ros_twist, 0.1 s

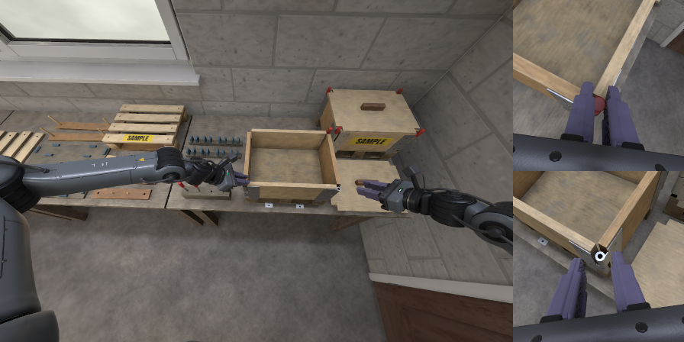R 490 -341 317, 50 50 -71, 71 -71 0, 30. L 500 84 260, 26 -62 -74, -92 -39 0, 15. Base. Head 6 62. Camera 224 7 867, 47 5 -88, 11 -99 0

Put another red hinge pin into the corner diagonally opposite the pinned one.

right_twist: {linear: {x: 0.000, y: 0.000, z: 0.000}, angular: {x: 0.00, y: 0.00, z: 0.00}}
right_gripper: {position: 0.030}
left_twist: {linear: {x: -0.001, y: 0.001, z: -0.027}, angular: {x: 0.00, y: 0.00, z: 0.00}}
left_gripper: {position: 0.030}
cmd_vel: {linear: {x: 0.000, y: 0.000}, angular: {z: 0.00}}
head: {pan: 0.00, tilt: 0.00}
